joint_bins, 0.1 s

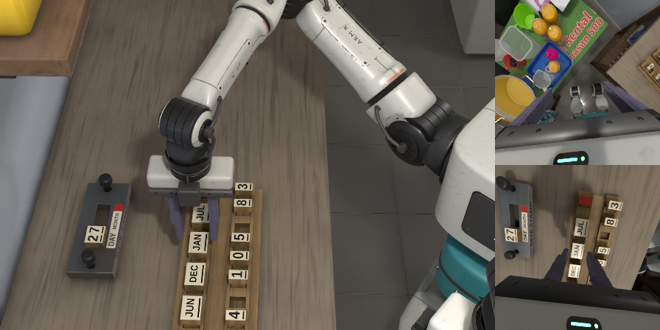R joints 2 120 -6 109 -62 78 -26, 355 -456 80, 0 -1 -100, -64 76 0, 46. L joints 144 10 -116 68 143 -100 50, 437 60 288, 0 0 -100, 0 -100 0, 128. Torso joints 211. Base. Camera 825 111 1072, -48 -46 -75, -67 74 -2

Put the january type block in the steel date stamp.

128 127 127 128 128 128 127 91 128 128 128 128 128 128 128 255 128 128 128 128
